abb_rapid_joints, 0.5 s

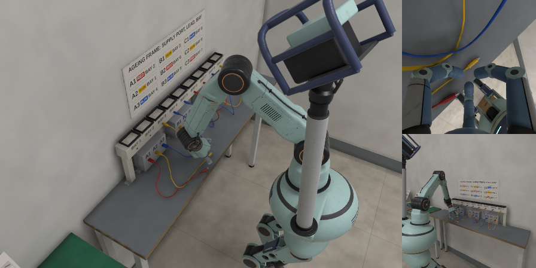R joints -16 37 114 130 -44 32, 405 -10 42, -2 -53 -85, -89 -39 26, 21, tips 0 -19 133, 16 9 133, -17 10 132. Torso joints 278. Base. Camera -101 924 1178, 36 -63 -69, -87 -49 0
MoveAbsJ [-15.6,37.2,114.1,130.0,-44.1,32.0], vmax, fine, tool0;
g_MoveTo 21.5;
Set_thumb [0.0,-18.9,132.9];
Set_index [15.9,8.9,132.5];
Set_middle [-16.6,9.6,132.4];
Set_torso [278.4];
Set_base [0.0,0.0,0.0];

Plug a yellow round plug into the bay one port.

MoveAbsJ [-14.0,38.7,115.2,126.5,-41.8,34.6], vmax, fine, tool0;
g_MoveTo 22.1;
Set_middle [-16.6,9.6,132.3];
